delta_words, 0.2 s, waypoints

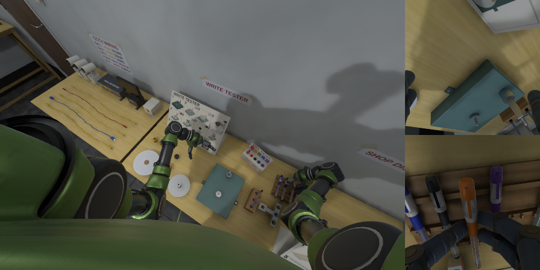R 532 924 173, -2 96 -28, 86 -12 -49, 8, tips 0 -13 145, 12 12 146, -12 12 147. L -4 832 356, 35 90 -25, 94 -31 16, 126, tips 0 75 145, 12 -74 147, -12 -74 147. Base. Camera 977, 0 87 50, 100 0 0

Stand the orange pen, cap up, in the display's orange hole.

R up 5 tipaway 0 close 8t500505498i500496499m500496499 L right 0 tipnear 1t500500500m500500500 B501501500
